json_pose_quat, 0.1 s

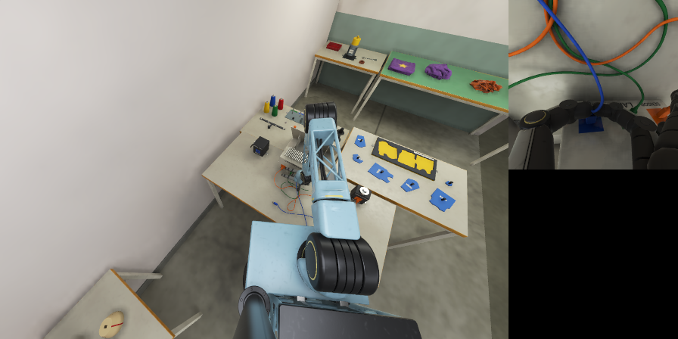R 678 -79 42, 40 0 -91, 37 92 16, 0, tips 0 -13 156, 30 126 155, 0 9 158, -30 125 157. Base. Camera 7 210 1211, 53 5 -85, 9 -100 0
{"arm": {"position": [0.678, -0.079, 0.042], "rotation": [0.203, 0.201, 0.958, 0.042], "gripper": 0.000, "thumb": [0.000, -0.013, 0.156], "index": [0.030, 0.126, 0.155], "middle": [0.000, 0.009, 0.158], "ring": [-0.030, 0.125, 0.157]}, "base": [0.000, 0.000, 0.000]}

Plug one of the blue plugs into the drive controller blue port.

{"arm": {"position": [0.691, -0.082, 0.044], "rotation": [0.204, 0.196, 0.958, 0.044], "thumb": [0.000, 0.005, 0.144], "middle": [0.000, -0.022, 0.136], "ring": [-0.030, 0.127, 0.155]}}
